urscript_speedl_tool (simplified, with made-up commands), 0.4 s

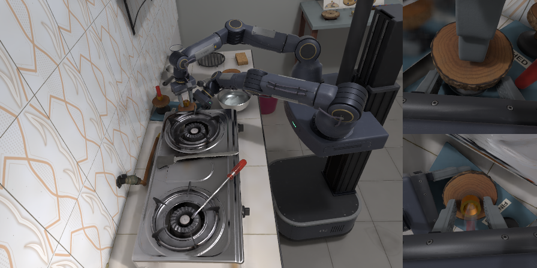R -164 828 1104, 0 100 0, -87 0 -49, 42. L -159 905 1109, -73 52 -45, -53 0 85, 73. Base. Camera 932, -8 69 72, 99 11 0

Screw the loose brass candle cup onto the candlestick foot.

right: speedl(in_tool([0.000, 0.000, 0.000, 0.00, 0.01, -2.06]), a=5)
right: rq_move(158)
left: speedl(in_tool([0.000, 0.000, 0.000, 0.00, 0.00, 0.00]), a=5)
left: rq_move(108)
set_base([0.000, 0.000, 0.000])
